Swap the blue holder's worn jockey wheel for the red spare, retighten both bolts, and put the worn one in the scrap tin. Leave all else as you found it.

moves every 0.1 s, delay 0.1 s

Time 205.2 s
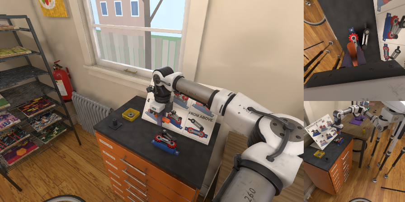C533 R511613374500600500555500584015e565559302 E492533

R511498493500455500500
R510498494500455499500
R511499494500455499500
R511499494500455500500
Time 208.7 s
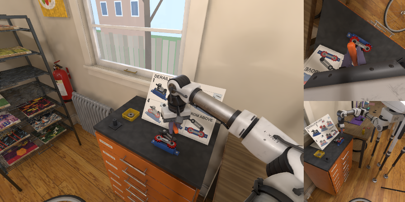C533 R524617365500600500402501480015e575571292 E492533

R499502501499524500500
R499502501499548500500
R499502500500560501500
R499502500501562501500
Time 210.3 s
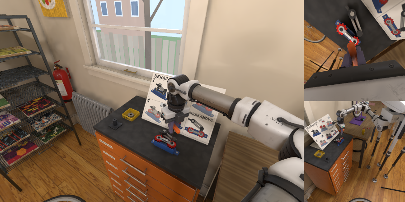C533 R524617366500600500598500521015e572555290 E492533

R501502500500562501500e502504500
R501502500500562501500
R501502499500563501500e501500499
R500501499500558500500e501503500
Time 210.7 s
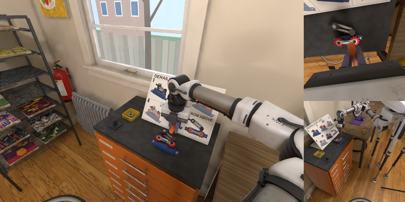C533 R524618366500600500579500439015e572555289 E492533

R500498499500534500500
R500495501499505500500
R499494501499474500500
R499495500500453500500
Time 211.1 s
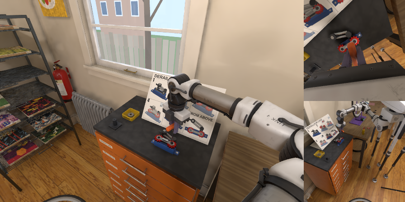C533 R524616366501600499564499423015e572556289 E492533

R499497500500442500500
R500497501500440500500
R499496501500440500500e502509502
R499497500500440500500e502506500
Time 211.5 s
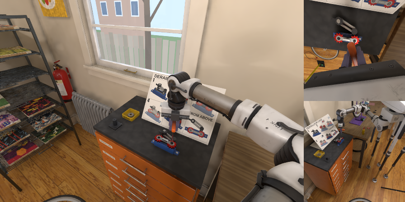C533 R524615366500600500600500493015e573560291 E492533

R499497499500440500500
R499498499500440500500
R499499499500440499500
R499499499500440499500
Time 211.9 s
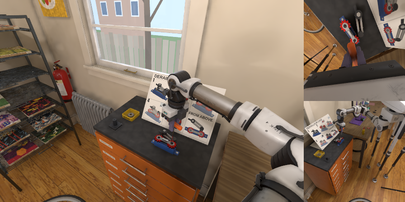C533 R523614366500600500571500570015e574564291 E492533

R500500499500440500500
R500500499500440500500
R500500499500440500500
R500500498500439499500
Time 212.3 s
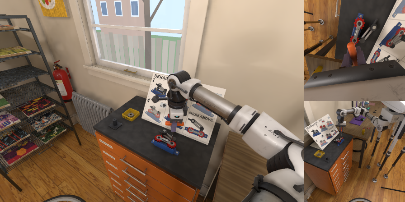C533 R523614365500600500494500600015e574568292 E492533

R500500499500439499500e500497499
R500500499500440499500
R502499499500440500500
R501500500499440500500
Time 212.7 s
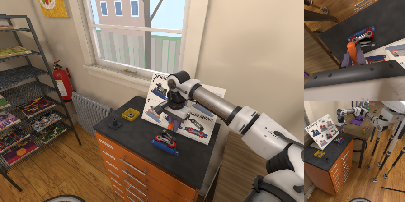C533 R523614365500600500421500561015e574569292 E492533

R501500500499440499500
R500501500500443499500
R501500500500463500500
R501500500500485500500
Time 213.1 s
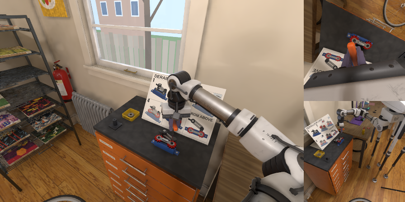C533 R524614365500600500401500485015e575573293 E492533

hold
hold
R500505500
R500510500
